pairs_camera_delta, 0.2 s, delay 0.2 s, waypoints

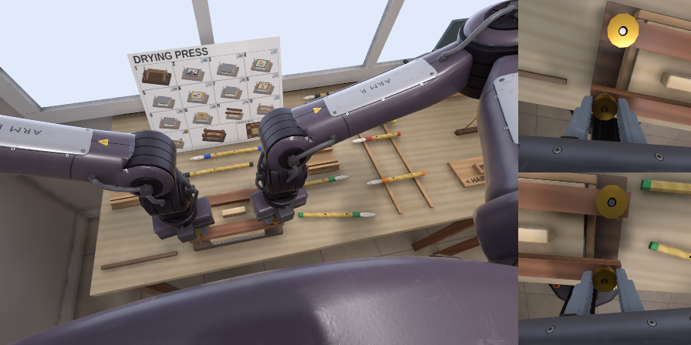R 40 107 612, 0 51 86, 93 -31 19, 27. L -152 141 593, 0 51 86, 95 -27 16, 29. Base. Head -12 59. Camera 1460, 0 -51 -86

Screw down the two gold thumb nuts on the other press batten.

R: position x=+0 y=+0 z=+0 rotation rx=-0.1 ry=+26.9 rz=+44.9 grip=-9 | L: position x=+0 y=-1 z=+1 rotation rx=-0.2 ry=+27.0 rz=+45.3 grip=-11 | base forward=+0 left=+0 turn_left=+0.0 | head pan=+0.2 tilt=-0.2
